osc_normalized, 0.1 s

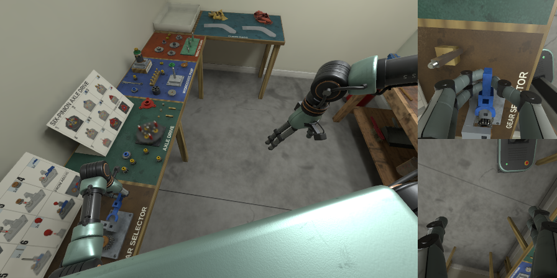R 368 -365 397, 0 0 -100, 0 100 0, 126, tips 0 -75 146, 12 74 147, -12 74 147. L 440 316 91, -4 6 -100, -39 -92 -4, 7, tips 0 12 144, 12 -12 146, -12 -13 147. Base. Camera 123 -18 884, 54 -14 -83, -25 -97 0

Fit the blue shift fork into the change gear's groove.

[0.000, 0.000, 0.000, 0.000, 0.000, 0.000, -1.00, 0.000, 0.000, 0.000, 0.000, 0.000, 0.000, 0.000, 0.000, 0.000, -0.054, 0.019, -0.016, 0.005, -0.009, 0.000, 1.00, 0.000, 0.000, 0.000, 0.000, 0.000, 0.000, 0.000, 0.000, 0.000, 0.000, 0.000, 0.000]
